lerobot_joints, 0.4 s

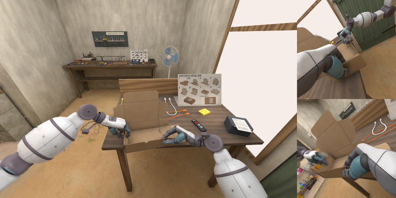R joints 34 27 -7 110 82 -60 26, 638 -96 877, -18 91 -38, 98 19 -3, 0, tips 21 45 153, 29 62 153, 6 63 154. L joints 64 48 -38 106 92 -68 -43, 662 154 877, 3 -18 -98, -18 97 -19, 0, tips 22 -54 151, 23 -82 153, 9 -54 88. Torso joints 435. Base. Head 0 31. Camera 227 0 1412, 85 0 -52, 0 -100 0
{"right_j1.pos": 33.6, "right_j2.pos": 27.0, "right_j3.pos": -6.7, "right_j4.pos": 110.4, "right_j5.pos": 81.8, "right_j6.pos": -60.0, "right_j7.pos": 26.5, "right_grip.pos": 0, "right_thumb_x.pos": 21.3, "right_thumb_y.pos": 44.8, "right_thumb_z.pos": 152.7, "right_index_x.pos": 29.0, "right_index_y.pos": 62.2, "right_index_z.pos": 153.1, "right_middle_x.pos": 6.2, "right_middle_y.pos": 62.5, "right_middle_z.pos": 153.9, "left_j1.pos": 64.2, "left_j2.pos": 48.3, "left_j3.pos": -38.3, "left_j4.pos": 106.0, "left_j5.pos": 91.6, "left_j6.pos": -67.7, "left_j7.pos": -43.5, "left_grip.pos": 0, "left_thumb_x.pos": 21.9, "left_thumb_y.pos": -53.8, "left_thumb_z.pos": 150.8, "left_index_x.pos": 23.3, "left_index_y.pos": -81.7, "left_index_z.pos": 153.0, "left_middle_x.pos": 8.8, "left_middle_y.pos": -53.8, "left_middle_z.pos": 87.8, "t1.pos": 435.5, "forward.pos": 0.0, "left.pos": 0.0, "turn_left.pos": 0.0, "pan.pos": 0.0, "tilt.pos": 31.5}

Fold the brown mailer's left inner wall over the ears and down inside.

{"right_j1.pos": 33.6, "right_j2.pos": 27.0, "right_j3.pos": -6.9, "right_j4.pos": 110.4, "right_j5.pos": 81.6, "right_j6.pos": -59.9, "right_j7.pos": 26.7, "right_grip.pos": 0, "right_thumb_x.pos": 22.5, "right_thumb_y.pos": 67.7, "right_thumb_z.pos": 144.5, "right_index_x.pos": 28.8, "right_index_y.pos": 51.8, "right_index_z.pos": 148.5, "right_middle_x.pos": 6.7, "right_middle_y.pos": 50.9, "right_middle_z.pos": 147.6, "left_j1.pos": 61.4, "left_j2.pos": 48.6, "left_j3.pos": -35.9, "left_j4.pos": 105.6, "left_j5.pos": 95.2, "left_j6.pos": -65.1, "left_j7.pos": -47.0, "left_grip.pos": 0, "left_thumb_x.pos": 24.8, "left_thumb_y.pos": -72.6, "left_thumb_z.pos": 143.0, "left_index_x.pos": 25.4, "left_index_y.pos": -66.6, "left_index_z.pos": 149.0, "left_middle_x.pos": 8.9, "left_middle_y.pos": -53.7, "left_middle_z.pos": 81.2, "t1.pos": 435.4, "forward.pos": 0.1, "left.pos": -0.1, "turn_left.pos": 0.0, "pan.pos": 0.0, "tilt.pos": 31.5}
